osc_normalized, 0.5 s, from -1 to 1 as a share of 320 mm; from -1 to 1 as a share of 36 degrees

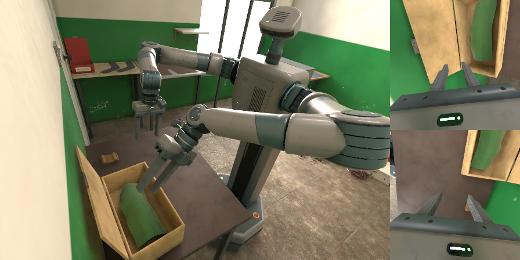R 606 -135 199, 10 1 -99, 99 3 10, 81. L 729 180 262, 67 2 -74, -74 -2 -67, 43. Base. Camera 849 526 739, -50 -65 -58, -83 55 10

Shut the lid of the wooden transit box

[-0.195, -0.246, 0.029, -0.002, 0.108, 0.001, -0.57, 0.233, -0.065, 0.078, 0.019, -0.603, -0.005, 0.33, 0.000, 0.000, 0.000]
